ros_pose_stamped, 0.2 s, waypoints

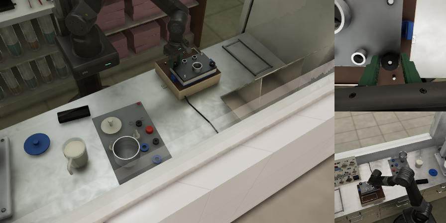R 447 293 128, 0 1 -100, 10 -99 0, 35. Base. Camera 1285 -295 1099, -50 34 -80, 52 85 3
pose: {position: {x: 0.4469, y: 0.2935, z: 0.1284}, orientation: {x: -0.999, y: -0.051, z: -0.002, w: 0.003}}
gripper: {position: 0.0350}
base: {forward: 0.0000, left: 0.0000, turn_left: 0.000}

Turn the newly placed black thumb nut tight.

pose: {position: {x: 0.4469, y: 0.2936, z: 0.1284}, orientation: {x: -0.999, y: -0.051, z: -0.002, w: 0.002}}
gripper: {position: 0.0000}
base: {forward: 0.0000, left: -0.0001, turn_left: 0.000}
